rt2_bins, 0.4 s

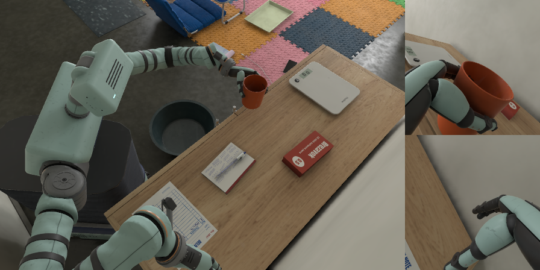R 554 -398 934, 0 0 -100, 93 -37 0, 81, tips 13 -10 103, 18 89 104, 3 90 105. L 706 138 905, 32 -92 -23, -94 -33 -1, 65, tips 13 -1 105, 17 -79 105, 3 -78 105. Camera 567 -484 1626, -3 53 -85, 100 5 0

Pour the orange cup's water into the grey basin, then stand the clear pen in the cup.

0 128 128 128 128 128 128 0 128 128 128 128 128 128 128 128 128 149 77 109 128 128 103 96 128 128 128 128 128 128 128 128 128
